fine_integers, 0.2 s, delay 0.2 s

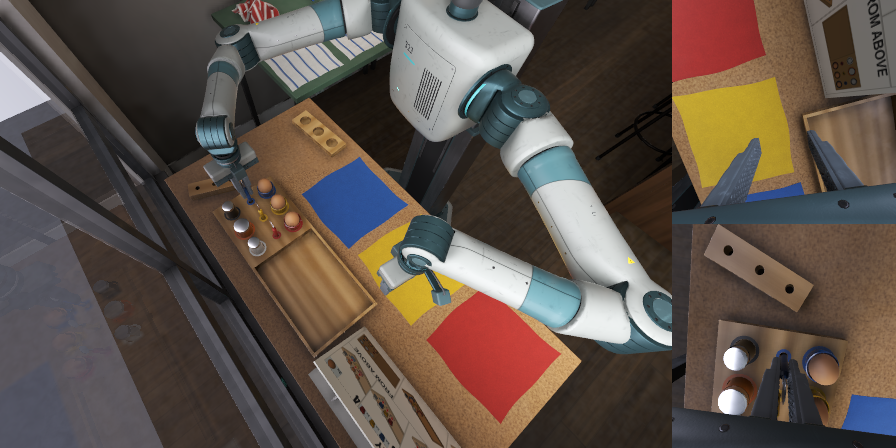R 644 -93 86, 0 0 -100, -99 -14 0, 11. L 436 380 166, 0 -1 -100, 100 1 0, 66. Base. Camera 658 467 892, -22 -37 -91, -86 52 -1
64366,-9338,8588,-23675,20576,-5,1093,43596,37952,16558,22090,22248,-88,6639,0,0,0

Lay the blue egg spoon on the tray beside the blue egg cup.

64423,-9257,7607,-23690,20534,23,864,43609,37934,16562,22089,22245,-79,6639,9,2,0
